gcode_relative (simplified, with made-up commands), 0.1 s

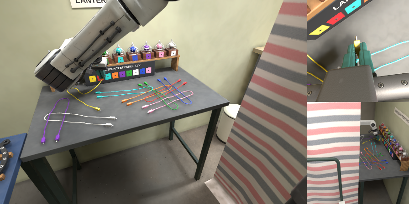R 856 126 913, 37 -16 -92, -38 -92 1, 11. Base. Camera -33 187 1309, 76 -33 -56, -39 -92 1

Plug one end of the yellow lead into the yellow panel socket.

G91 G1 X4.9 Y11.2 Z-5.3 A0.2 B-0.1 C5.3 S0.0
